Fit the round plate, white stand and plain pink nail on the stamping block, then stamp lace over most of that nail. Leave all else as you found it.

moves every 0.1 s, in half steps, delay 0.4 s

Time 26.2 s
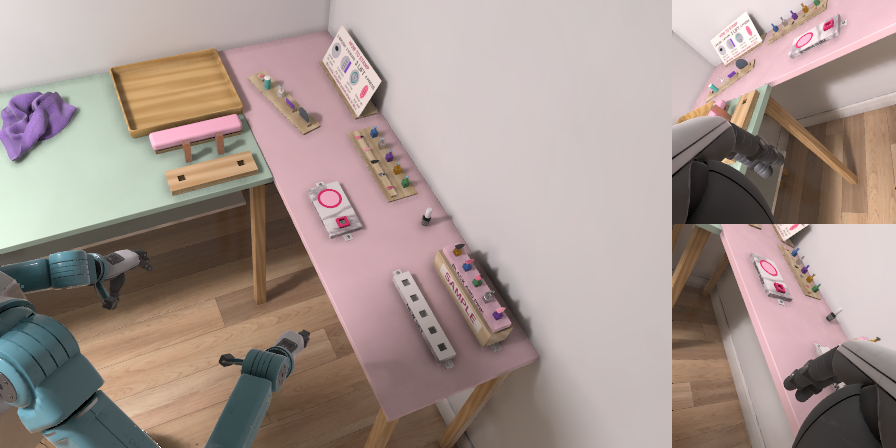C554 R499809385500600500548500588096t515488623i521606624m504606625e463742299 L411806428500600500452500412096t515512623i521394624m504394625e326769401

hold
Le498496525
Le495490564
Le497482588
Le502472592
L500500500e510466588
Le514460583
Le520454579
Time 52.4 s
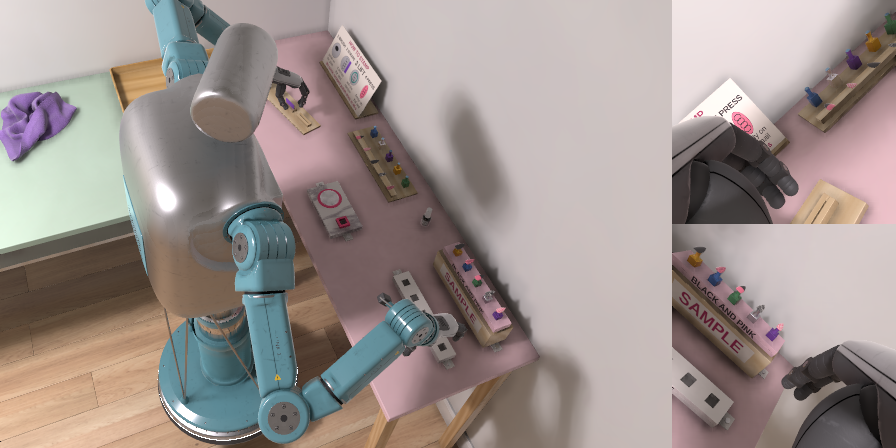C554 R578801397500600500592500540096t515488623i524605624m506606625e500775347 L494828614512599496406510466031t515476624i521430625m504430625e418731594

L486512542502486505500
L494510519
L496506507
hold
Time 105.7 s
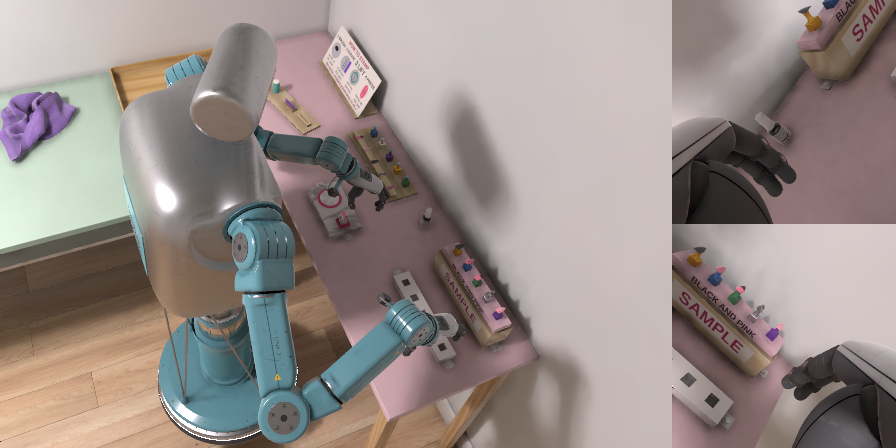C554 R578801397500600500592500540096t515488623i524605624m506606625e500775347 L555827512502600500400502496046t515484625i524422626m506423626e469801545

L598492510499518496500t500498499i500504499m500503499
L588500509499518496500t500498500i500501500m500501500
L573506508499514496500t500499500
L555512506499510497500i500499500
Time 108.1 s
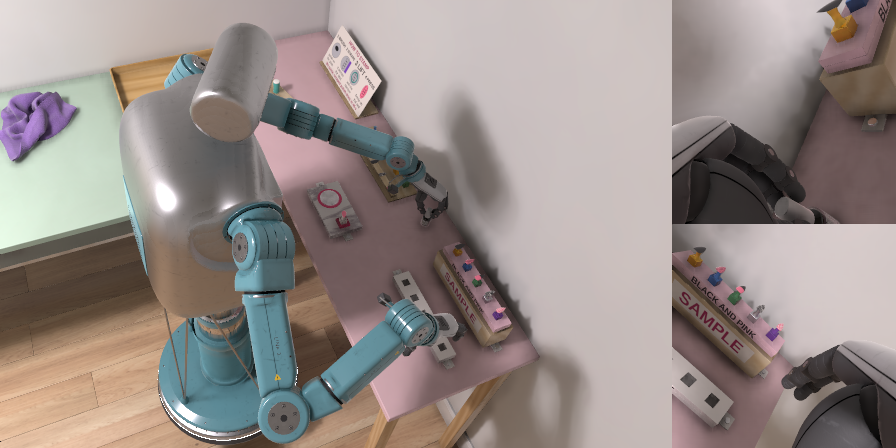C554 R578801397500600500592500540096t515488623i524605624m506606625e500775347 L596837515507600498403507523012t515467625i524440626m506440626e501777538

Lt501485496i499504498m500507497
hold
Li499505498m500507497
Rt500501500i500497501m500499500
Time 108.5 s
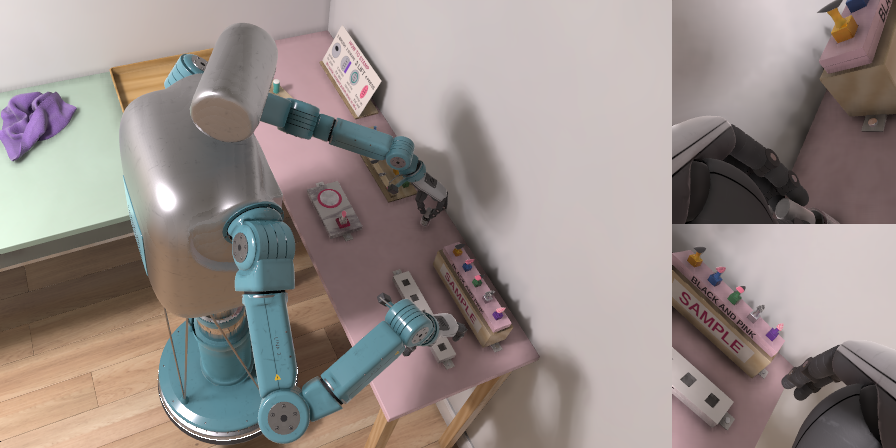C554 R578801397500600500592500540096t515488623i524605624m506606625e500775347 L596837515507600498403507523009t515467625i524444626m506442626e501777538

R497504509506500502500t500506501i500490501m500493500 L500496500
R491508520513498506500t500511501i500486501m500488500 L500490500
R481518544525496513500t500515501i500488500m500488500 L498478499500506500500
R472528571536496519500t500513500i500490500m500488500 L493466496500514500500
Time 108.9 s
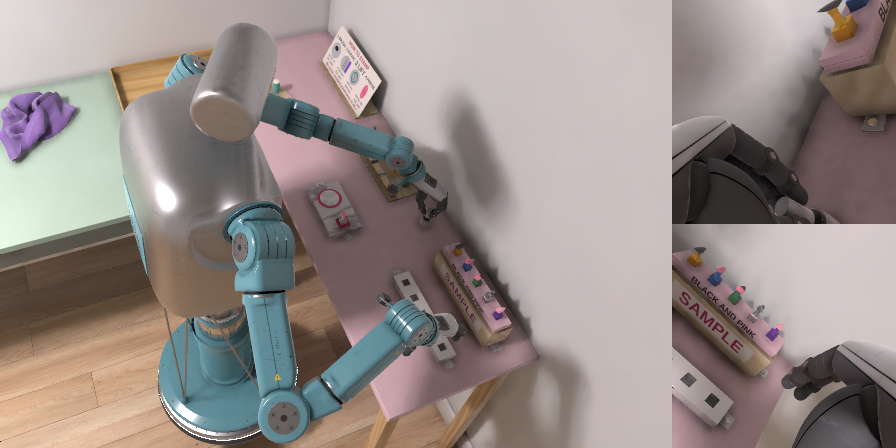C554 R578801397500600500592500540096t515488623i524605625m506606625e500775347 L596837515507600498403507523007t515465625i524443626m507442626e500777538

R467536590541496522500t500512500i500489500m500488500 L482464492500530500500
R462540599543496523500t500513500i500489500m500488500 L467468486500548500500
R460544605543494523500t500513500i500489500m500488500 L454478480500562500500t502486496i498506498m499508497
R459544607543494521500i500495500m500490500 L445486475498570499500t502484495i498507497m499509496
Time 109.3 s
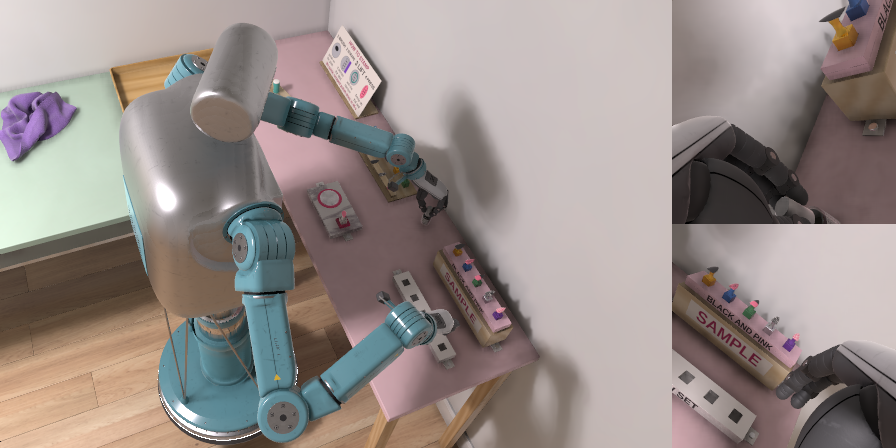C554 R574805407491598517591501542072t515503624i524589626m506592625e499779350 L595832515506600498404507528007t515465625i524443626m507442626e500776541

R460546605542496521500t500502500i500496500m500495500 L440494471497572501500t502483494
R460548605541496522500t500502500m500497500 L436498470499572502500i498508497m499509496
R461550603539496522500t500503499i500495499m500498499e474554569 L433500467500574500500t502483494
R461554603538496519500t500499500i500499500m500499500e472552575 L431502466500574500500
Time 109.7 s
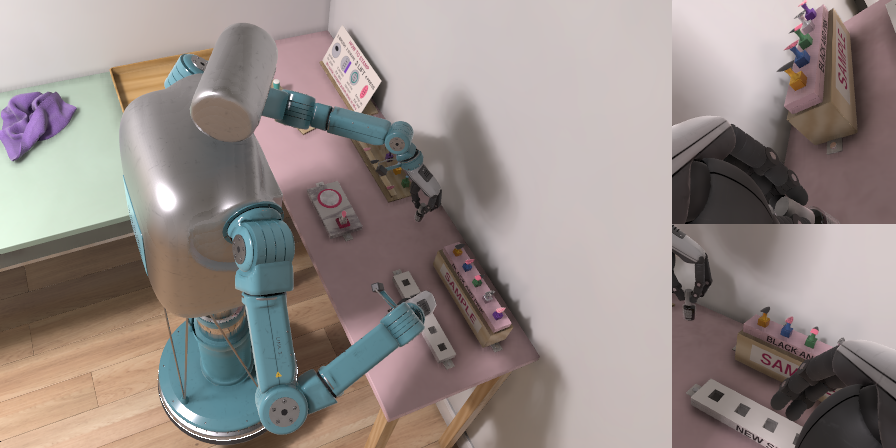C554 R566812427476587542589503545047t515516624i524577626m506579625e498786356 L587828512506600496420507560007t515465625i524443626m507442626e498776546

R459556602538496519500t499500500e473546578 L429504467499574502500
R461560601538496519500t500500501e477542581 L429504465499574502500
R466558588531498515500t500501500 L429506465499574502500
R472554571523498512500 L429510465499574502500
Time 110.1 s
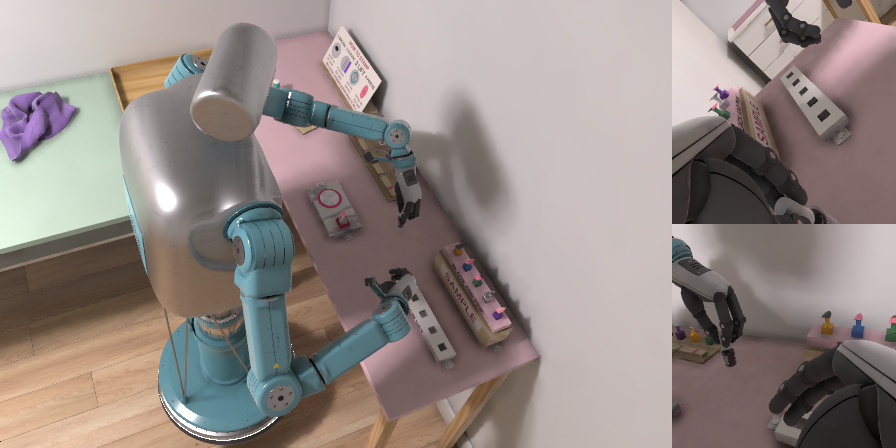C554 R556823454460563567587502549039t515520624i524573625m506574625e493801373 L572827504503600494468507594007t516465625i524443625m506443626e497776548

R483542545514498507500 L429514465499574502500
R492526523 L429518465501574503500
R497512508 L437524468501564503500
R497504501 L446528473499550502500e506498481
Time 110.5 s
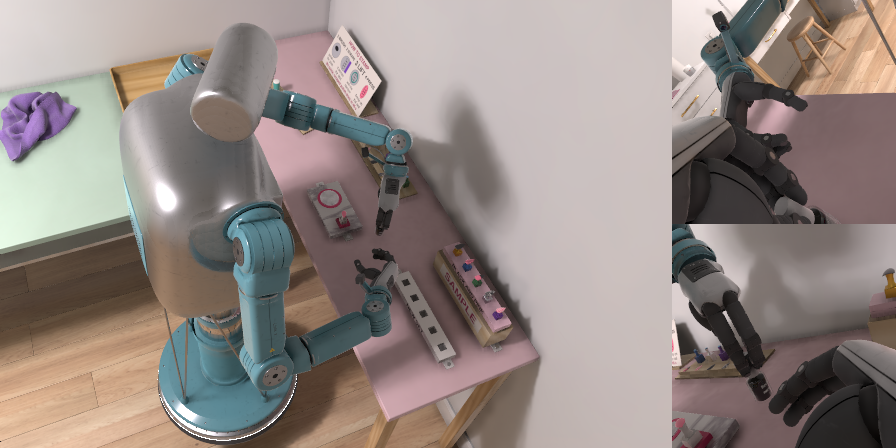C554 R548835474452540578585501552040t515519624i524574626m506575625e489808389 L557828497499600493522507597007t516465625i524443626m506443626e499776544

L462526483500532500500t501487496i499507498m500508497e506494494
L480518491500516500500e503496499
L491510495t501488497i499506498e501500498
Lt501488496
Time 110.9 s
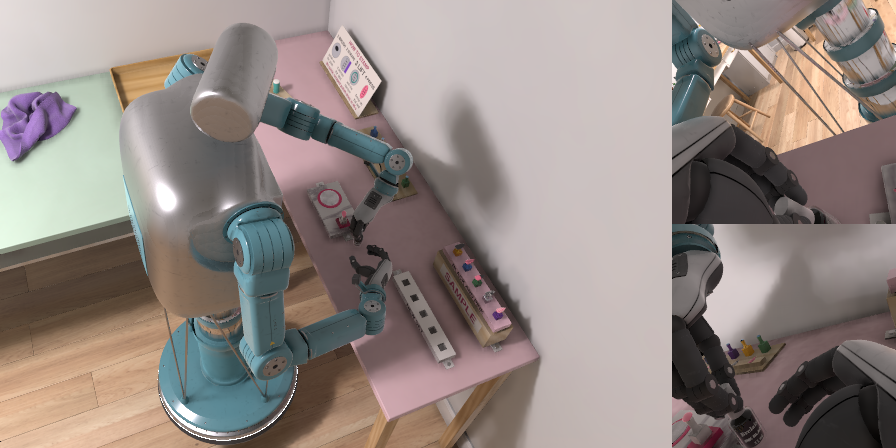C554 R547838477451537579585500552040t515519624i524574626m506575625e489809392 L543834491496600494564507577007t516465625i524443626m506443626e501777538

Lt501487496m499507496
hold
hold
R499502502 L500500500
